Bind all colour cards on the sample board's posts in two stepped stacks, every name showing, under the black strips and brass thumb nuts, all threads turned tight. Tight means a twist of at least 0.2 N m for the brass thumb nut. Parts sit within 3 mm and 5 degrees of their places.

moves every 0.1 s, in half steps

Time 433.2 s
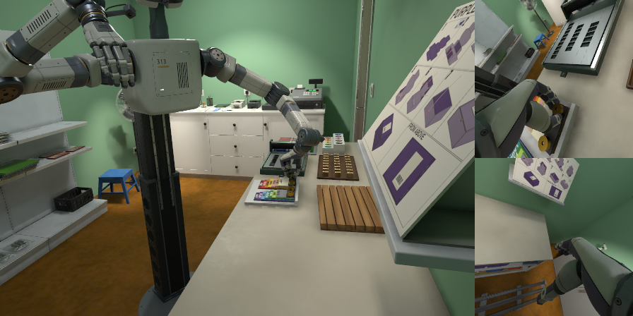C517 R431510442500600500564500423096t515488623i521606624m504606625r487607622l472604602e346506459 L558627583500600500561500421016t514469623i523436625m506440624r490457555l478458551e547542627

L505500503500524500500
L504500505500546500500
L505498503500538500500
L505498503
L505500503501504498500
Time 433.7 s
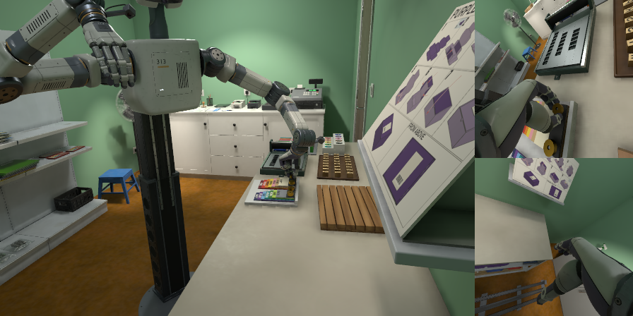C517 R431510441500600500564500423096t515488623i521606624m504606625r487607622l472604602e346506459 L558627583500600500542500409015t516469623i523436625m506441624r490457555l478458551e547542626

hold
hold
L505498503498524499500t499480493m500507497
L505498503498546499500
L505498503500538500500
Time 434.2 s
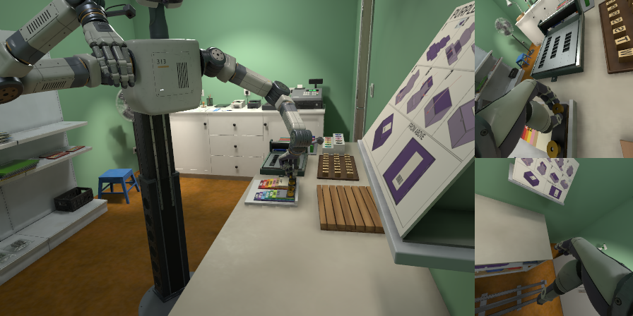C517 R431510441500600500564500423096t515488623i521606624m504606625r487607622l472604602e346506459 L558627583500600500527500404015t516469623i523436625m506441624r490457555l478458551e547541627

hold
L506500502500504500500t497480493m500506497
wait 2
Lt497485495i499510497m500504498
Lt499495499i500504499m500502499
Lt500501500i500499500m500499500
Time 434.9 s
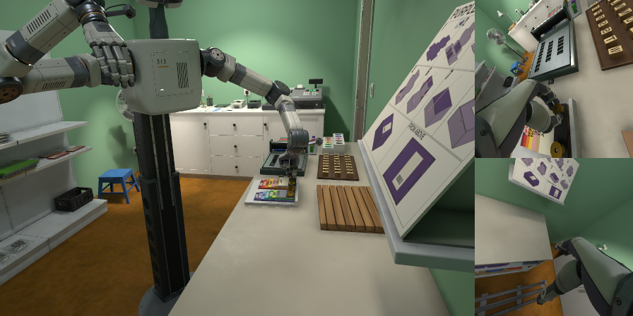C517 R431510442500600500564500423096t515488623i521606624m504606625r487607622l472604602e346506459 L558627583500600500520500402016t516470623i523436625m506441624r490457555l478458551e547541627

Lt500503500i500497500m500497500
Lt500504500i500495500m500495500
L504500500
Li500498500
Lm500499500
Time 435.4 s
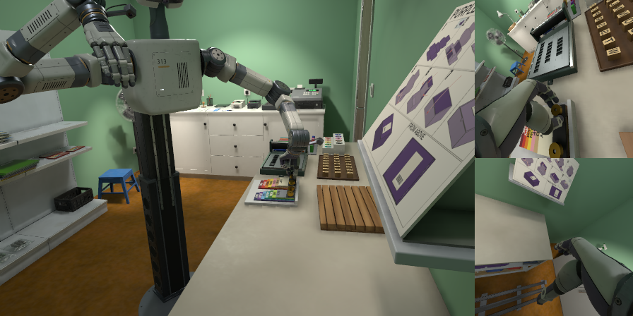C517 R431510442500600500564500423096t515488623i521606624m504606625r487607622l472604602e346506459 L559627583500600500520500402026t516474624i523431625m506436624r490457555l478458551e548541627

L498500499500492500500
L500498500500456500500
L500494500500418500500
L500492500500396500500m500497500r500501502l500501501
L500492500500392500500t499501500m500496500r500502506l501502505
